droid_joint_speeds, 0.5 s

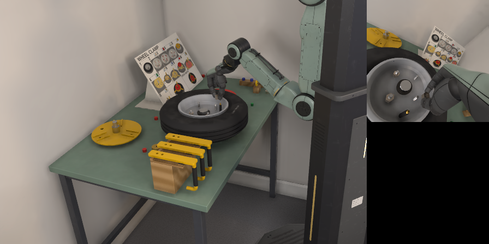R joints -22 -6 128 -8 -86 10, 480 153 895, 0 -1 -100, 98 18 0, 4, tips 20 41 148, 21 74 150, 8 53 76, -14 51 68. Torso joints 669. Base. Camera -956 907 1647, 82 -33 -47, -42 -91 -8

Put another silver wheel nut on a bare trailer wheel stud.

[-0.03, -0.03, -0.03, -0.02, 0.07, 0.05, 1.00, 0.000, 0.000, 0.000, 0.000, 0.000, 0.000, 0.000, 0.000, 0.000, 0.000, 0.000, 0.000, 0.000, 0.000, 0.000, 0.000]
